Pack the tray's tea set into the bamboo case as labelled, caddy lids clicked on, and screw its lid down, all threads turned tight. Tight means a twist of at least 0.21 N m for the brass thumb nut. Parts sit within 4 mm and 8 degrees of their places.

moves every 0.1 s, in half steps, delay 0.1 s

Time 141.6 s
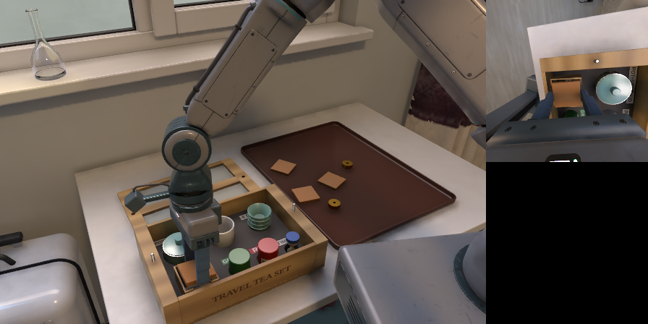C533 R481630364500599484456514589053e541508386

R500504500509500493500
R500506500507500494500
R500518500
R499530502499500497500
R499532502496500499500
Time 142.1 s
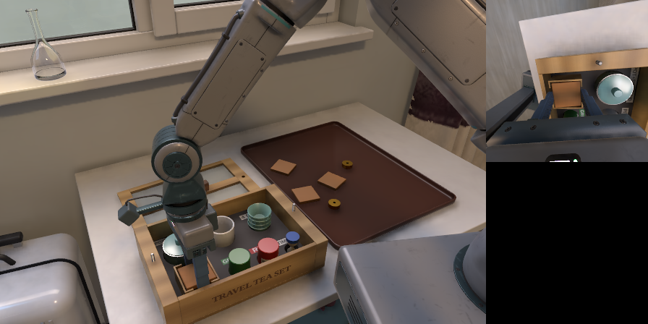C533 R481633364506599491457511589053e536509381

R499526502496500499500
R499514502
hold
hold
R499500502500500500510
R499500502500500500504
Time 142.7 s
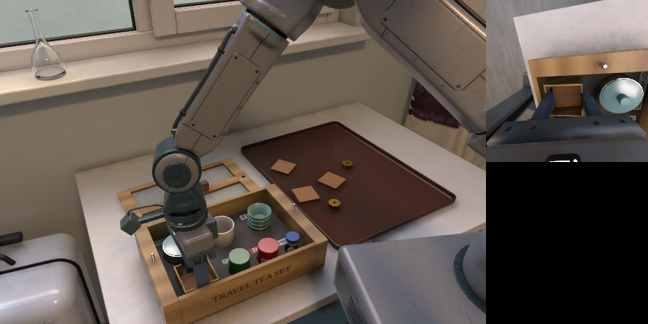C533 R481637364507599488456514589053e534513383

hold
R501498496
hold
R501492498
R500486500
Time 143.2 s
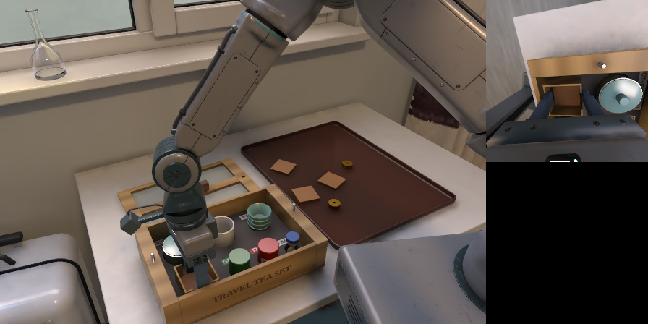C533 R481637364507599488457514589057e534513384

R500482500
R500484500
hold
hold
hold
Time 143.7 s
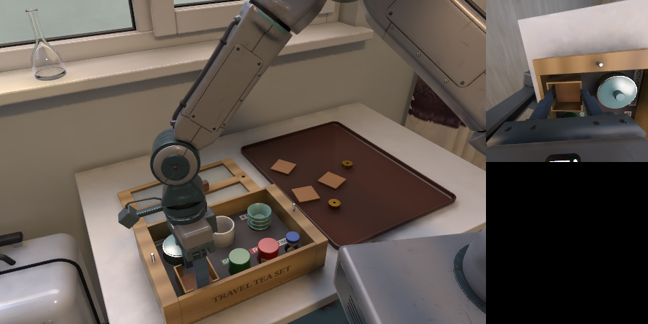C533 R481634364507599488456513589057e535511383

R500486500
R501470503
R503446503
R509432510500500500511
R526434533502502501500
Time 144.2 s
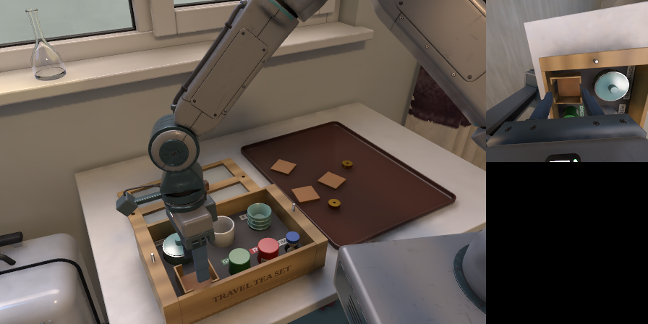C533 R481626364507599488456513589057e538508382

R548450559504504501500
R562474578504506501500
R568492584504506501500
R571504588504506501500
R571506588506506502500
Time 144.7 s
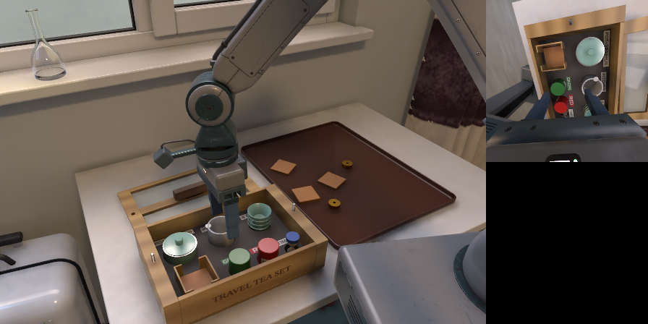C533 R495617382505599491460510591068e553498385

R571506588506506502500
R571506588504506501500e554494527
R571506589504508501500e554496527
R571506588504508501500e551498524
R569504587506506502500e548498521
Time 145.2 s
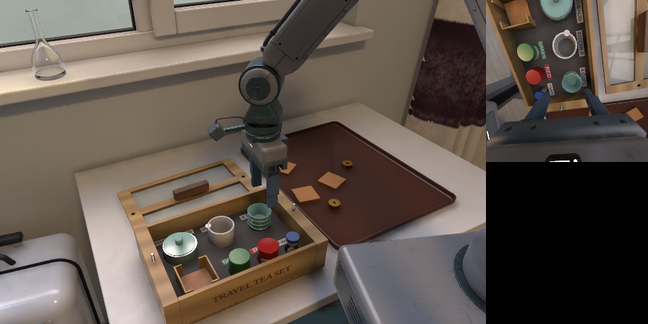C533 R514619405503600495466506594068e568495391

R569506587506506502500e548500521
R571506588506506502500e547504522
R571510588506506502500
R566522585506506502500
R559540574504506501500
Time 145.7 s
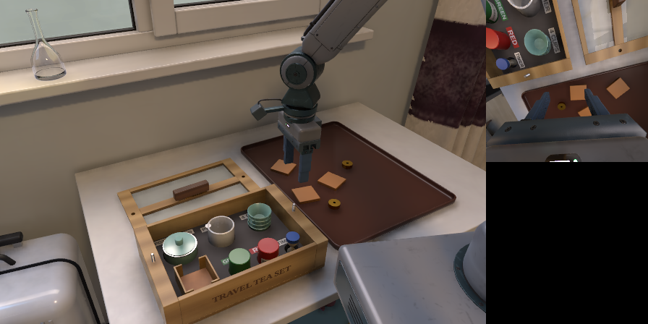C533 R532621428500600499471501596068e580496397

R541564550
R520578525502502501500
R506572507
R498552499
R498530499
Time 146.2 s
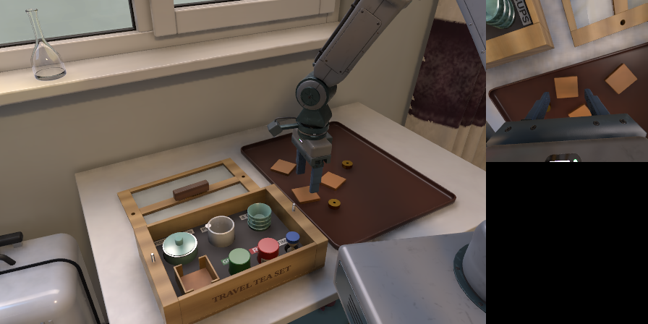C533 R540638437500600500473500596068e581505407

R500516500
R502508501
hold
hold
hold
R500510500
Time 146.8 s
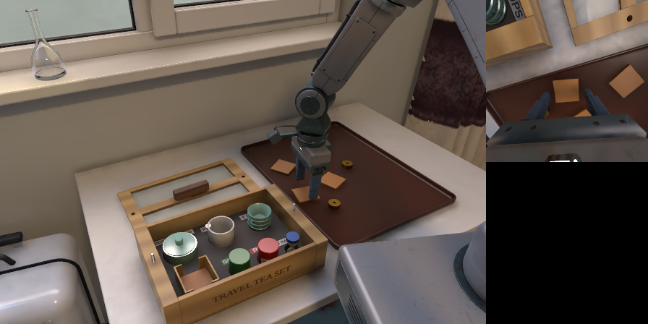C533 R540641437500600501473499596068e579508409

R500518500
R500522500
R501520498
hold
R500504500
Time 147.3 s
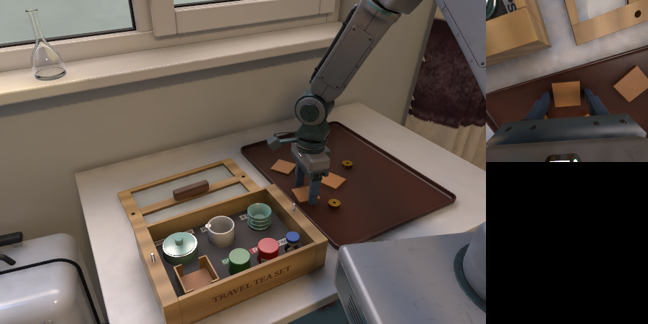C533 R540646437500600501473499596068e577511411

hold
R500500500500500500477
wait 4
R500500500500500500490
hold
hold
R500486500
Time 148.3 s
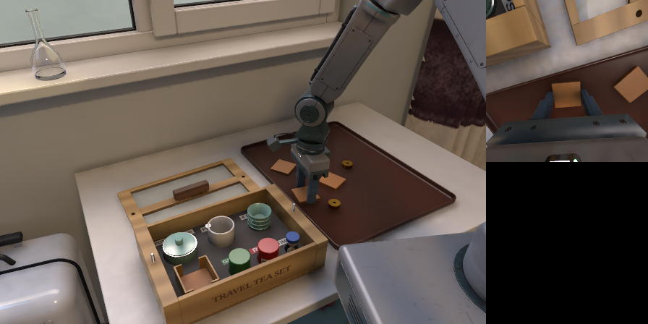C533 R539646437500600501473499596053e577511411

R502468501
R502440501
R499420497
R487410484
R474418467496498500500
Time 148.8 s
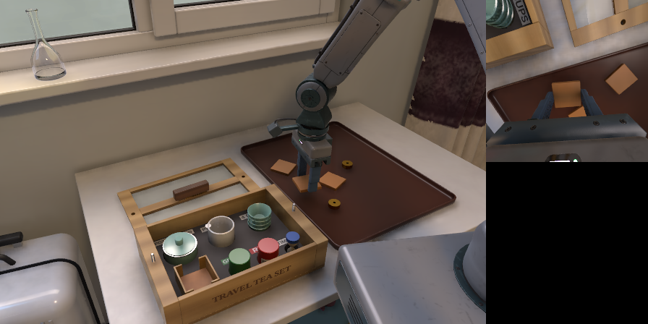C533 R539635437500600501473499596053e581504406

R454444442494496500500
R438468422493494502500
R426486409493492502500
R426494407491492501500
R428498410491494501500
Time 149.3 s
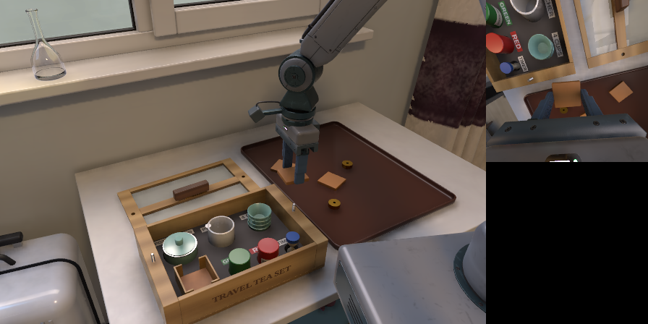C533 R527621421499600497469503595053e579496397

R429498411492494503500
R428498408492494503500
R428498408493494502500
R426498409491492501500
R426498409490492503500
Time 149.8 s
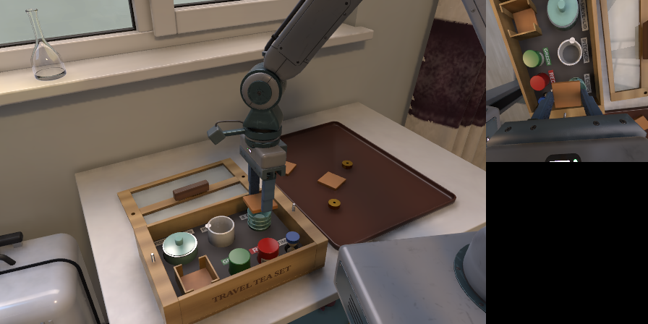C533 R508621397498599490464509593053e566496393

R428498410492494503500
R428498410492494503500
R431500413492494503500
R437502420492494503500
R451506438
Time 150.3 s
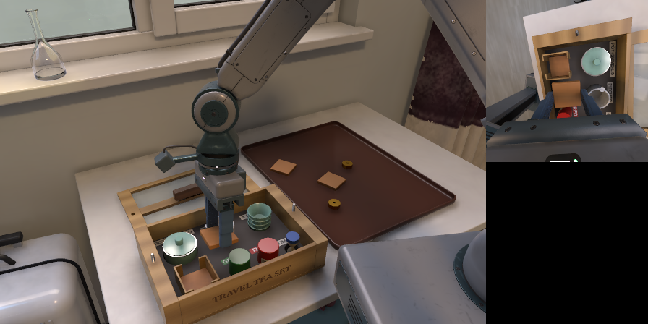C533 R488620373497598482458515589053e553501389

R465510457497498501500
R483510478497498501500
R493508491
hold
hold
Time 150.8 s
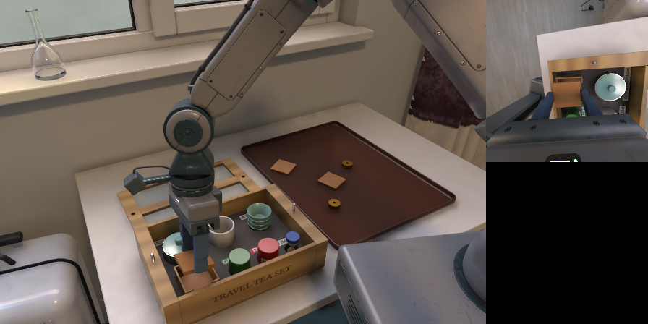C533 R480623363496598479456517588053e545504387

hold
hold
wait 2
R500512500
R502524501501500498500
R502526501
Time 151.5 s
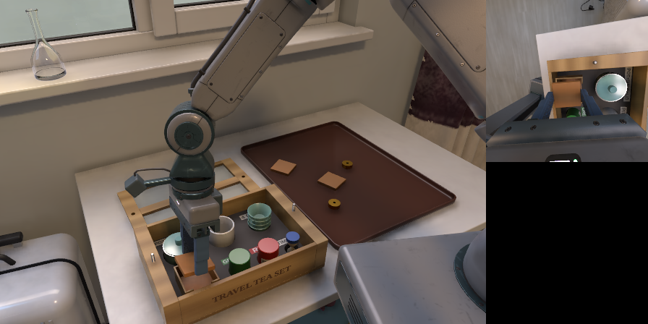C533 R480624363496598479456517588053e545505387

R501518503
R501512503502500501500
R503510503
R501508503
R501506503503500499500
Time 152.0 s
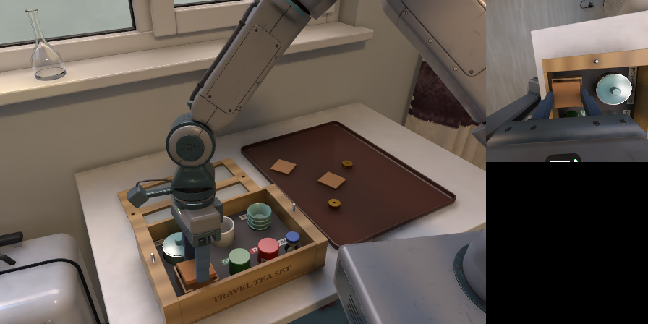C533 R481629364497598480456516588053e542507387

R499504502508500497500
R500504500512500496500
R500506500514500497500
R500506500514500497500
R500504500514500497500
